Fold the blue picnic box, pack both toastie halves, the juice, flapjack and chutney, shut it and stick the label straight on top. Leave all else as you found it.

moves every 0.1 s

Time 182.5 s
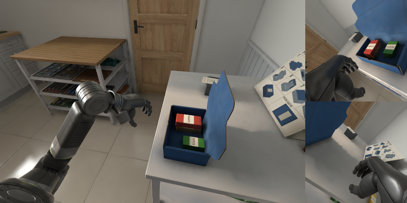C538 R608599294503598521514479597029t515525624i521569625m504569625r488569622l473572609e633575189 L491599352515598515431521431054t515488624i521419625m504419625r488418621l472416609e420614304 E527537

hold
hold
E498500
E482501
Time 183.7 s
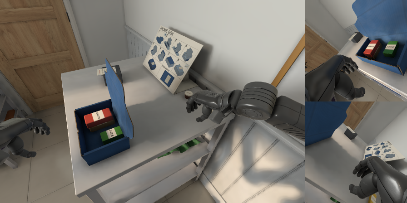C541 R543598346489598518448479583029t515525624i521569625m504569625r488569622l473572609e630573283 L416598315502598521492521402054t515488624i521419625m504419625r488418621l472416609e393613233 E487540

hold
hold
hold
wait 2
R513502515500504495500t500497500i500503500m500503500r500503500l500503500 L499499501500499500500
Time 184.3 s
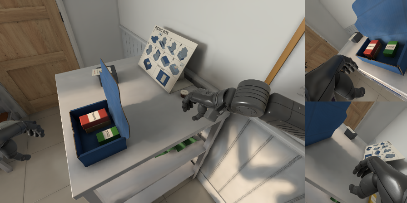C541 R540598348489598518446479581029t515525624i521569625m504569625r488569622l473572609e628573287 L414598312501598521495521402054t515488624i521419625m504419625r488418621l472416609e393613229 E485540

R527505530499508490500t500491500i500509500m500509500r500509500l500508500 L499499502
R535507540498511488500t500486500i500514500m500514500r500513500l500512500 L500499502
R536507540499511488500t500483500i500517500m500517500r500515500l500515500
R535507540499511487500t500482500i500517500m500517500r500517500l500515498
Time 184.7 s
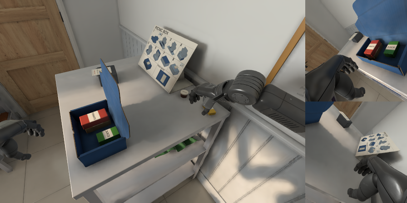C541 R552600361504599516454488588057t515511625i521583626m504583625r488583622l473586609e625576290 L413598313501598521496521402054t515488624i521419625m504419625r488418621l472416609e393612230 E485540

R536507540499511486500t500482500i500515500m500517500r500516499l500514496
R535507540499511487500t501483498i500513499m500517500r500515500l500512494
R536507540499511487500t501489498i500509499r500509500l499509495
R535507540500511487500i500507499r500507500
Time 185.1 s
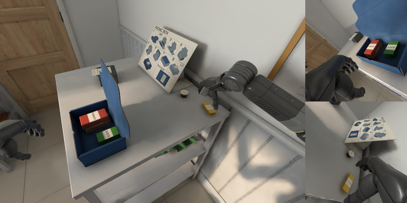C541 R567603377524596512467497594096t515490624i521602625m504604625r488602622l473599605e619579297 L414598313501598521496521402054t515488624i521419625m504419625r488418621l472416609e393612230 E485540

R533507537500510488500r500505500
R521504524500507492500
R509501510
R501499501
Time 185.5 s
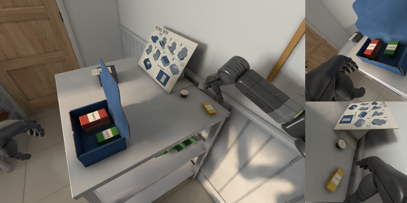C541 R576605387535593508476501597096t515488623i521606624m504606625r488607622l473601604e614580302 L414598313501598521496521402054t515488624i521419625m504419625r488418621l472416609e393612230 E485540

R500498499501500499500
hold
hold
hold
hold
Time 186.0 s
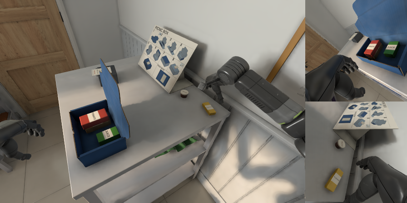C541 R577605387536593509476500597096t515488623i521605624m504606625r488607622l473601604e614580302 L413598313501598521496521402054t515488624i521419625m504419625r488418621l472416609e393612230 E485540

R499512499
R499526499
R498535499
R498534499
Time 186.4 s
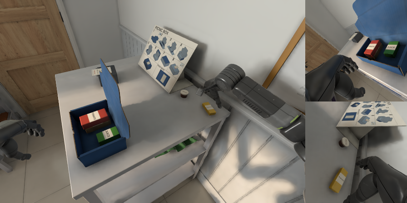C541 R577612387536593509476500597096t515488623i521605624m504606625r488607622l473601604e615583301 L414598313501598521496521402054t515488624i521419625m504419625r488418621l472416609e393612230 E485540

R498533499
R499532499
R500526499
R500519499
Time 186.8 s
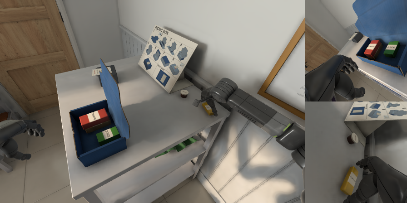C541 R576626387536593509476500597096t515488623i521605624m504606625r488607622l473601604e614587298 L414598313501598521496521402054t515488624i521419625m504419625r488418621l472416609e393612230 E485540

R500509500
hold
hold
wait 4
R499498500
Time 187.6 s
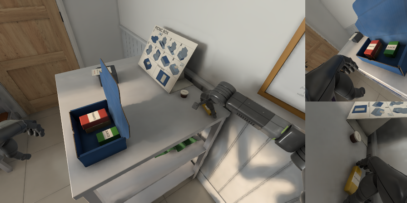C541 R576629387536593509476500597096t515488623i521605624m504606625r488607622l472602604e614588298 L413598313501598521496521402054t515488624i521419625m504419625r488418621l472416609e393612230 E485540

hold
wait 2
Rt500508501i500497501m500496500r500496500l500496502
Rt500510501i500495501m500495500r500495500l500495503
Rt499509501m500495500l500495503
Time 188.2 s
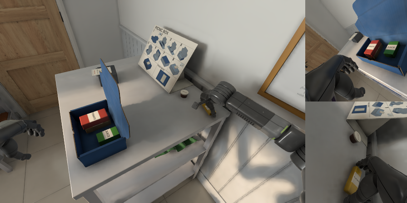C541 R576629387536593509476500597093t516495624i521602625m504602625r488603622l473597606e614588298 L413598313501598521496521402054t515488624i521419625m504419625r488418621l472416609e393612230 E485540

Rt499507500i500495500m500495500r500496500l500496502
Rt500506500i500495500m500495500r500496500l500496502
Rt500506500i500495500m500495500r500496500l500495502
Rt500507500i500495500m500495500r500496500l500495501
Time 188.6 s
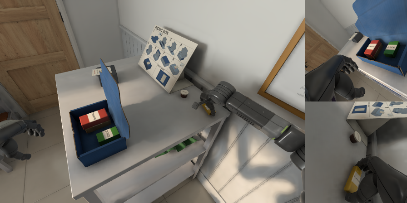C541 R576629387536593509476500597079t515502624i521596625m504596625r488599622l473592608e614588298 L413598313501598521496521402054t515488624i521419625m504419625r488418621l472416609e393612230 E485540

Rt500502500i499500500m500495500r500496500l500495501
Rt500504500i500499500m500499500r500494500l499501500
R500499500t500511501i500495501m500498501r500494500l499504499
Rt500518500i500492501m500496500
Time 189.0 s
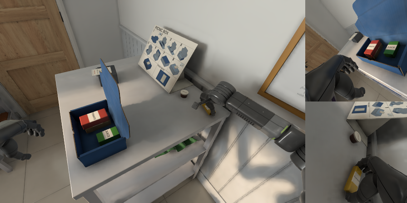C541 R576629387536593509476500597077t515504624i521595625m504596625r488592622l472591609e614588298 L414598313501598521496521402054t515488624i521419625m504419625r488418621l472416609e393612230 E485540

Rt501520499i500490501m500494500
hold
Ri499489501
R500493499500499499500m500493500
R500483499t500518499
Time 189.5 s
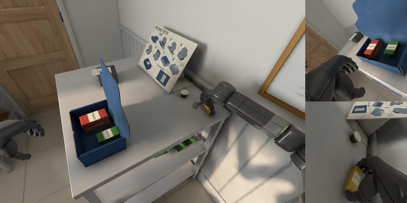C541 R576629387536593509476500597075t515506624i521596625m504596625r488591622l473589609e614588298 L413598313501598521496521402054t515488624i521419625m504419625r488418621l472416609e393612230 E485540

R500467499
R500454499501500500500e504483506
R500445500
R499443499
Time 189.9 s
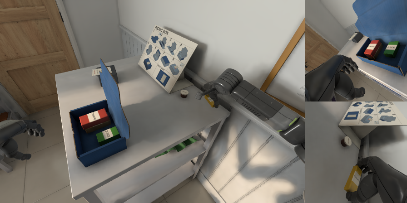C541 R576613387537592510475499597075t515506624i521595625m504596625r488591622l473589609e615583300 L413598313501598521496521402054t515488624i521419625m504419625r488418621l472416609e393612230 E485540

R489455488
R474471470
R461486456
R457490451
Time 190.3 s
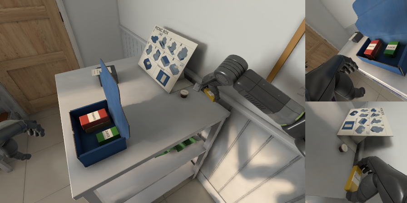C541 R570600380537592510475499597075t515506624i521595625m504596625r488591622l473589609e614580302 L413598313501598521496521402054t515488624i521419625m504419625r488418621l472416609e393612230 E485540

R456492451
R455491451
R456492451499500500500e478504519
R455491450e477491524
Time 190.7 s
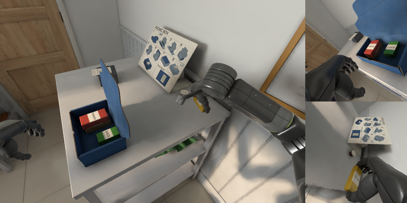C541 R551596358537592511475499597075t515506624i521595625m504596625r488591622l473589609e608583307 L414598313501598521496521402054t515488624i521419625m504419625r488418621l472416609e393612230 E485540

R457492453e481471528
R460492457e484451530
R463493459e480438530
R462492457e469432531
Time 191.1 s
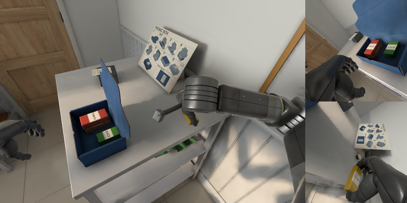C541 R535594341537592511474499597075t515506624i521595625m504596625r488590622l473589609e600567319 L414598313501598521496521402054t515488624i521419625m504419625r488418621l472416609e393612230 E485540

R460492454e455432529
R458491452e442433525
R457491451e431437518 Le501499500
R455493453e423442509
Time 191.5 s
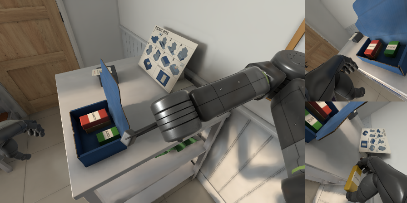C541 R520591322537592511475499597075t515506624i521595625m504596625r488590622l473589609e579541328 L414598313501598521496521402054t515488624i521419625m504419625r488418621l472416609e393612230 E485540

R452494455e418440497
R448495460e418438484
R445497464e421440471
R443499466e425451463
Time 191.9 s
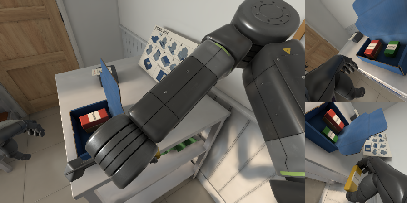C541 R500589306537592510475499597075t515506624i521595625m504596625r488590622l473590609e547518323 L414598313501598521496521402054t515488624i521419625m504419625r488418621l472416609e394612230 E485540

R444500468e433479470
R444500470e439501478
R448500477
R458505506e471523499
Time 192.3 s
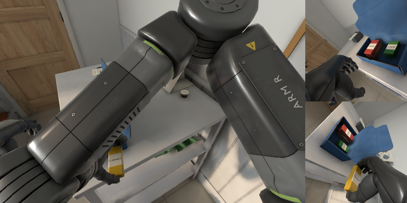C541 R478589295537592510475500597075t515506624i521595625m504596625r488590622l472590609e522514312 L414598313501598521496521402054t515488624i521419625m504419625r488418621l472416609e394612230 E485540

R469511537500499501500e495540519
R477515557e509550529
R480516562e510543523
R479516562e507540517
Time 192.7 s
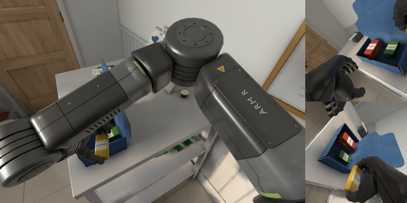C541 R466594312537592509475500597075t515506624i521595625m504596625r488590622l472590609e522530320 L414598313501598521496521402054t515488624i521419625m504419625r488418621l472416609e394612230 E485540

R478515561e503541512
R478515560e501540509
R480514557e496534504
R488509538e496520501
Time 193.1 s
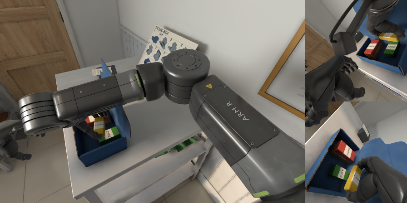C541 R456600335537592509475501597075t515506624i521595625m504596625r488590622l472590609e522544323 L414598313501598521496521402054t515488624i521419625m504419625r488418621l472416609e394613230 E485540

R497504517
hold
hold
hold
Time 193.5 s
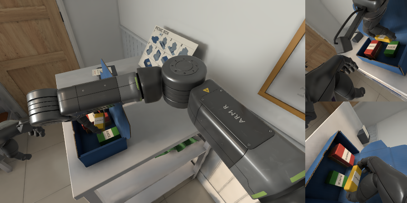C541 R455602339537592510474500597075t515506624i521595625m504596625r488590622l472590609e522546323 L414598313501598521496521402054t515488624i521419625m504419625r488418621l472416609e394613230 E485540

hold
hold
R503499500
hold
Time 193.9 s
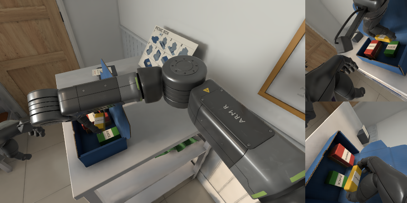C541 R455602339537592510474500597075t515506624i521595625m504596625r488590622l472590609e522546323 L414598313501598521496521402054t515488624i521419625m504419625r488418621l472416609e394613230 E485540

hold
hold
R501516500e499519501
R501531500e499531501
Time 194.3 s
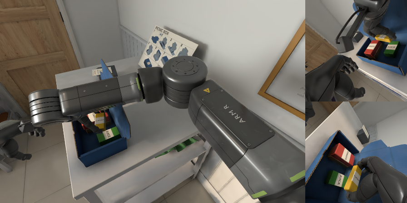C541 R455603339537593511474499597075t515506624i521595625m504596625r488590622l472590609e522548324 L414598313501598521496521402054t515488624i521419625m504419625r488418621l472416609e394613230 E485540

R502539500e498535500
R502533500e500532499 L501498500
R502526499e499527498
R502517499
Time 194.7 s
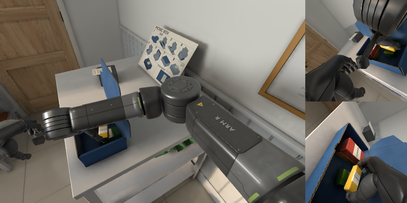C541 R456616339537592510474500597075t515506624i521595625m504596625r488590622l472590609e522561323 L414598313501598521496521402054t515488624i521419625m504419625r488418621l472416609e394612230 E485540

R501508500
hold
hold
Rt499518499i500489501m501493500
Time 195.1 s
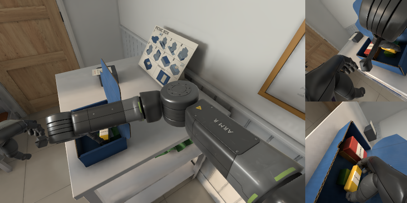C541 R456620340537592510474500597075t515506624i521595625m504596625r488590622l472590609e522563323 L414598313501598521496521402054t515488624i521419625m504419625r488418621l472416609e394613230 E485540

hold
hold
R501498499
hold
R501498498
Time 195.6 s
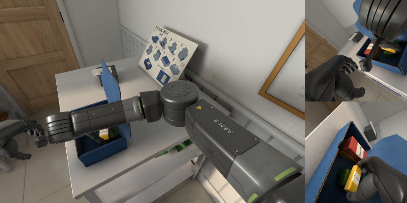C541 R456620339537592510474499597075t514506624i521595625m504596625r488590622l472590609e522563323 L414598313501598521496521402054t515488624i521419625m504419625r488418621l472416609e394613230 E485540

hold
Rt502518500
hold
hold
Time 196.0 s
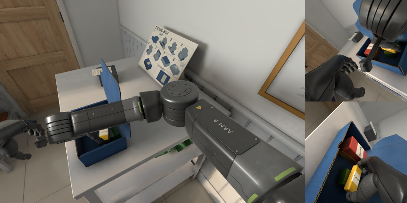C541 R456620339537592510474499597075t515505625i521595625m504596625r488590622l472590609e522563323 L414598313501598521496521402054t515488624i521419625m504419625r488418621l472416609e394613230 E485540

Rt500509500i500495501m500497500l500501500
Rt499500500i500499500m500500501l500501500
Rt499499500i500501500m500501500r500501500
Rt499499500i500502500m500501500r500502500l500501500
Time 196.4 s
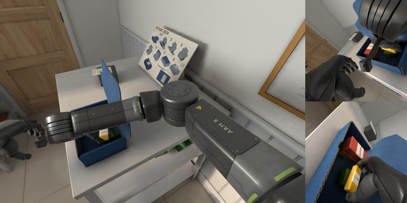C541 R456620339537592510474499597078t514503625i521597625m504597626r488591622l473590609e522563323 L414598313501598521496521402054t515488624i521419625m504419625r488418621l472416609e394613230 E485540

Rt500499500i500502500m500502500r500503500l500503499
Rt500498500i500503500m500503500r500504500
Rt500498500i500501500l500503499
Rt500495500i500499500m500500499r500503500l500504498
Ri500497500m500498500
Rt501497500m500497500
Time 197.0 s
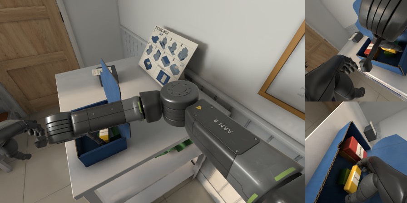C541 R456620339537592510474499597085t514498625i521597625m504598625r488596622l473594607e522563323 L414598313501598521496521402054t515488624i521419625m504419625r488418621l472416609e394613230 E485540

hold
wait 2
R501488500
R501476500
R501463499
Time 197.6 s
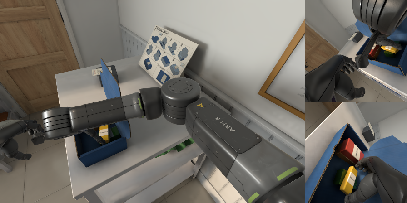C541 R456616339537593510474499597084t515497625i521597625m504597625r488596622l473594607e523561324 L414598313501598521496521402054t515488624i521419625m504419625r488418621l472416609e394613230 E485540

R503458496
R508461484500502501500e502477502
R514468469500503502500e505469502
R520475454500504503500r500501500e504463500
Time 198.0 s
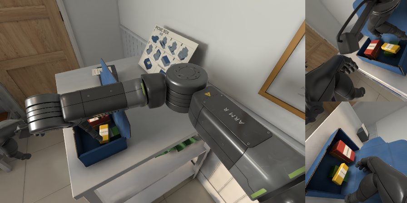C541 R459600331535593510477499597084t515497625i521597625m504597625r488596622l473594607e524552324 L414598313501598520496521402054t515488624i521419625m504419625r488418621l472416609e394612230 E485540

R523479445500505503500e500460496
R525483442500506503500e497461493 Le500500498
R526484440500506503500e493458488
R526485441499506503500e491454483
